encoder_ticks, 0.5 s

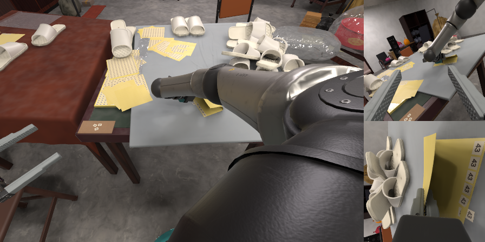R joints 55 33 -86 43 29 -96 -138, 403 -486 25, -24 -85 -47, 14 45 -88, 2. L joints 22 44 -34 89 -40 59 -110, 413 58 204, 14 -99 0, -95 -13 -29, 80. Torso joints 228. Camera 67 -49 531, 47 -40 -79, -66 -76 0
2669,2419,1065,2535,2378,959,477,2,2303,2544,1667,3063,1590,2720,801,80,228

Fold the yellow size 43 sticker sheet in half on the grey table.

2667,2413,1065,2523,2377,966,476,0,2303,2544,1667,3063,1590,2720,801,80,228
